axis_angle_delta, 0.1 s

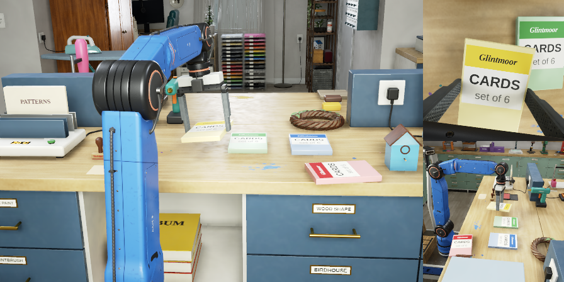R 799 -178 952, -1 -11 -99, -18 -98 11, 119. Camera -629 -345 1364, 95 10 -30, 10 -99 -3

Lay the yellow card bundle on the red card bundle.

position: -0.8 -1.5 0.1; rotation: 0.03 -0.28 -0.96 1.6; gripper: 10.5
